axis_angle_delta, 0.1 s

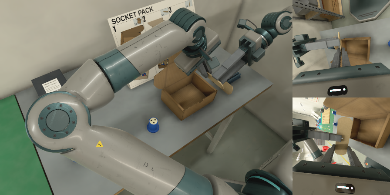R 401 -18 191, -1 87 -50, 1 -50 -87, 51. L 442 0 201, 1 -53 -85, -1 85 -53, 7. Base. Camera 136 455 694, 52 -36 -78, -56 -83 0

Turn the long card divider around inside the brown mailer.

right position: 0.0 0.0 0.0; gripper: 4.0
left position: 0.0 0.0 0.0; gripper: 0.0
